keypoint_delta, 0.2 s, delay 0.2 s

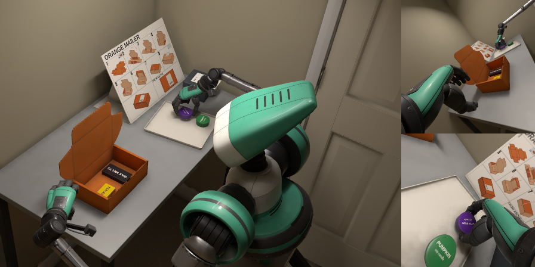R 95 1328 1732, -1 100 -1, -100 -1 0, 49, tips 15 15 124, 24 79 125, 6 78 125, -10 40 62, -21 40 56. L -243 1193 1064, 1 82 58, -1 58 -82, 57, tips 14 -11 124, 21 -83 125, 4 -83 125, -12 -84 121, -27 -86 109. Base. Camera 2158, 8 64 77, 99 -12 0

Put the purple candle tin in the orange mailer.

R501452500485499501515499501t502528494i499484497m500485496r500500496l500500497 L500500500t500500500i500499500m500500500l500500500 B500500500
